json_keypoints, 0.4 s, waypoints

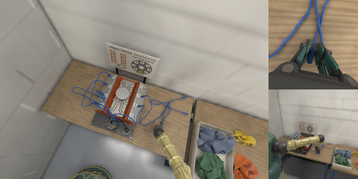R 712 -662 26, 30 -19 -94, -55 -84 0, 25. Base. Camera 527 -365 1303, 40 -3 -91, 7 -100 6
{"arm": {"points": [676.1, -639.4, 138.1, 724.1, -643.5, 26.0, 699.7, -680.9, 25.8]}, "base": [0.0, 0.0, 0.000]}

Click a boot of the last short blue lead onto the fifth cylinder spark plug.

{"arm": {"points": [677.3, -641.6, 132.4, 722.4, -649.3, 20.1, 703.7, -678.5, 19.9]}, "base": [0.1, 0.0, 0.000]}
